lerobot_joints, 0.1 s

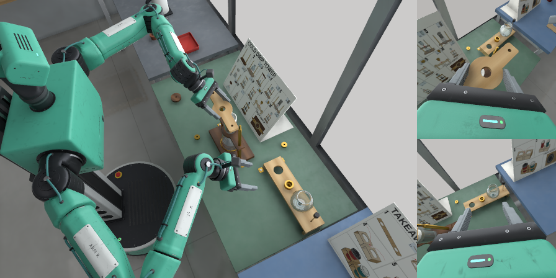R joints 88 60 -87 121 43 -73 -108, 644 -285 348, 76 -6 -64, -7 -100 1, 74. L joints 84 38 -85 117 52 -59 -130, 610 23 330, 58 -46 -67, -62 -78 -1, 78. Torso joints 640. Base. Camera 514 -610 1215, 2 50 -87, 98 -18 -8
{"right_j1.pos": 88.2, "right_j2.pos": 60.1, "right_j3.pos": -87.2, "right_j4.pos": 121.5, "right_j5.pos": 42.9, "right_j6.pos": -72.6, "right_j7.pos": -108.2, "right_grip.pos": 67, "left_j1.pos": 84.5, "left_j2.pos": 37.6, "left_j3.pos": -85.0, "left_j4.pos": 117.3, "left_j5.pos": 52.0, "left_j6.pos": -59.0, "left_j7.pos": -130.4, "left_grip.pos": 71, "t1.pos": 640.3, "forward.pos": 0.0, "left.pos": 0.0, "turn_left.pos": 0.0}

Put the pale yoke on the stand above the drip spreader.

{"right_j1.pos": 88.2, "right_j2.pos": 60.1, "right_j3.pos": -87.2, "right_j4.pos": 121.5, "right_j5.pos": 42.9, "right_j6.pos": -72.6, "right_j7.pos": -108.2, "right_grip.pos": 67, "left_j1.pos": 84.3, "left_j2.pos": 37.5, "left_j3.pos": -85.1, "left_j4.pos": 114.1, "left_j5.pos": 52.9, "left_j6.pos": -57.3, "left_j7.pos": -132.5, "left_grip.pos": 63, "t1.pos": 640.3, "forward.pos": 0.0, "left.pos": -0.1, "turn_left.pos": 0.0}
